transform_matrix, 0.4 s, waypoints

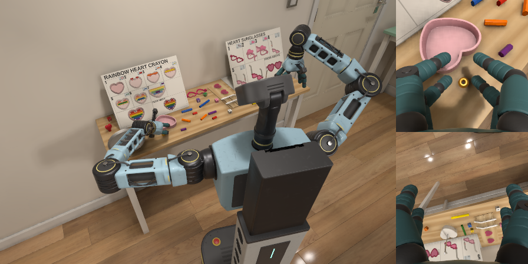R 395 -262 296, 0 0 -100, 0 100 0, 112, tips 19 -66 131, 19 66 131, -19 66 131, -19 -66 131. L 526 319 53, 66 -38 -64, -50 -87 0, 28, tips 19 22 131, 19 -22 131, -19 -22 131, -19 22 131. Base. Camera -477 295 923, 72 -12 -68, -19 -98 -4
right matrix: -1.000 0.000 -0.002 0.395 0.000 1.000 0.000 -0.262 0.002 0.000 -1.000 0.296; gripper: 0.112; thumb: 0.019 -0.066 0.131; index: 0.019 0.066 0.131; middle: -0.019 0.066 0.131; ring: -0.019 -0.066 0.131
left matrix: 0.557 -0.497 0.665 0.526 -0.317 -0.868 -0.383 0.319 0.767 0.003 -0.641 0.053; gripper: 0.028; thumb: 0.019 0.022 0.131; index: 0.019 -0.022 0.131; middle: -0.019 -0.022 0.131; ring: -0.019 0.022 0.131
base: 0.000 0.000 0.000

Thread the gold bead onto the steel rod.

right matrix: -1.000 0.000 -0.001 0.394 0.000 1.000 0.000 -0.262 0.001 0.000 -1.000 0.296
left matrix: 0.557 -0.497 0.665 0.526 -0.317 -0.868 -0.383 0.315 0.767 0.003 -0.641 0.027
